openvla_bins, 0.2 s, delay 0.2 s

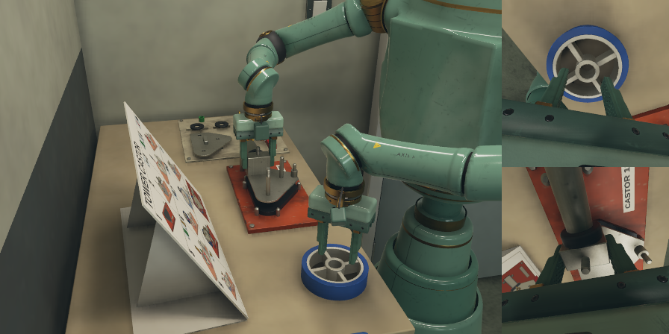R 17 -13 1183, 0 88 47, 98 -9 17, 56. L 162 158 906, 1 88 47, -88 -22 42, 49. Base. Camera 625, 0 -88 -47

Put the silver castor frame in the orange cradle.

128 132 130 128 128 128 106 128 128 128 128 128 128 113 128 128 128
